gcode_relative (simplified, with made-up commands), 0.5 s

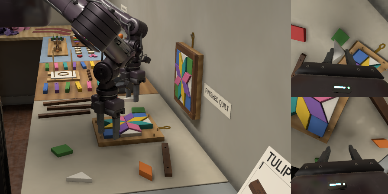R 298 -166 73, 0 0 -100, 56 -83 0, 60. L 439 164 73, 0 0 -100, 48 -88 0, 37. Base. Camera 151 -1359 600, 21 92 -32, 98 -22 1

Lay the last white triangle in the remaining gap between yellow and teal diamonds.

T1 G91 G1 X-40.9 Y-60.0 Z-0.6 A0.0 B0.1 C-18.6 S53.6
T2 G91 G1 X-40.8 Y-49.8 Z-1.0 A0.4 B0.0 C-19.0 S31.6
